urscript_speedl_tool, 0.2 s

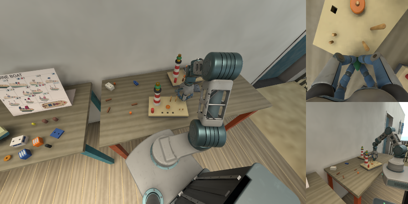R 241 685 533, 0 100 0, 26 0 97, 18, tips 0 -16 157, 18 0 157, 0 21 157, -19 0 157. Base. Head -35 54. Camera 753, 0 81 58, 100 0 0

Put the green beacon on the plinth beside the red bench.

speedl(in_tool([0.000, 0.000, 0.022, 0.00, 0.00, 0.00]), a=5)
rq_move(250)
set_thumb([0.000, 0.000, 0.000])
set_index([0.000, 0.000, 0.000])
set_middle([0.000, 0.000, 0.000])
set_ring([0.000, 0.000, 0.000])
set_base([0.000, 0.000, 0.00])
set_head([0.00, 0.00])
